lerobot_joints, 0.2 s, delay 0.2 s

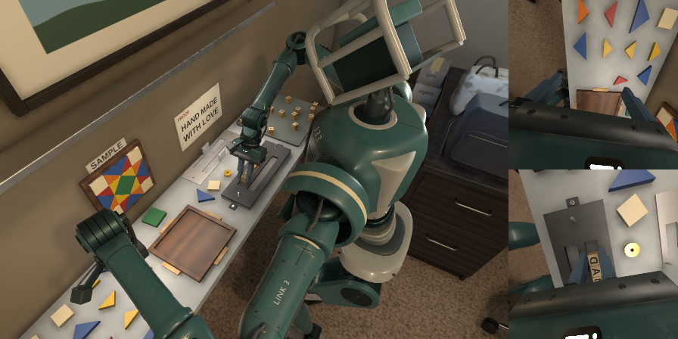R joints 99 23 -113 115 -92 49 1, 357 16 38, 0 33 -94, 100 1 1, 21. L joints 92 95 -80 109 -86 101 -84, 335 484 164, 1 0 -100, 99 -16 1, 110. Torso joints 334. Base. Camera -19 585 802, 35 -59 -73, -87 -50 -1
{"right_j1.pos": 98.6, "right_j2.pos": 22.7, "right_j3.pos": -113.4, "right_j4.pos": 115.1, "right_j5.pos": -91.8, "right_j6.pos": 49.4, "right_j7.pos": 0.8, "right_grip.pos": 19, "left_j1.pos": 92.3, "left_j2.pos": 94.7, "left_j3.pos": -80.4, "left_j4.pos": 109.2, "left_j5.pos": -86.5, "left_j6.pos": 100.8, "left_j7.pos": -84.5, "left_grip.pos": 100, "t1.pos": 333.9, "forward.pos": 0.0, "left.pos": 0.0, "turn_left.pos": 0.0}

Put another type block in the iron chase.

{"right_j1.pos": 99.2, "right_j2.pos": 22.8, "right_j3.pos": -112.8, "right_j4.pos": 115.3, "right_j5.pos": -90.8, "right_j6.pos": 50.0, "right_j7.pos": 0.5, "right_grip.pos": 29, "left_j1.pos": 92.3, "left_j2.pos": 94.7, "left_j3.pos": -80.4, "left_j4.pos": 109.2, "left_j5.pos": -86.5, "left_j6.pos": 100.8, "left_j7.pos": -84.5, "left_grip.pos": 100, "t1.pos": 334.0, "forward.pos": -0.1, "left.pos": 0.0, "turn_left.pos": 0.0}
